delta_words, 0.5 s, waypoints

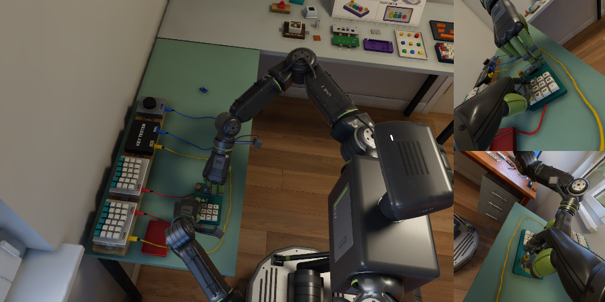R 27 1084 564, 0 100 -6, -29 -6 -96, 20, tips 15 29 124, 24 64 125, 6 64 125, -10 41 63, -22 40 57. L -61 1127 471, 1 99 10, -6 10 -99, 0, tips 33 -78 94, 28 -110 122, 6 -40 64, -10 -38 59, -22 -38 55. Base. Camera 1140, 4 84 55, 100 -4 0

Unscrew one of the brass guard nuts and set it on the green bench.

R right 1 down 1 near 3 cw 32 tipright 1 open 1t500500500i500500500m500500500r500499503l500500501 L left 1 down 9 near 3 tipnear 2t500499500i498510503r500500500l500500500 B500500500
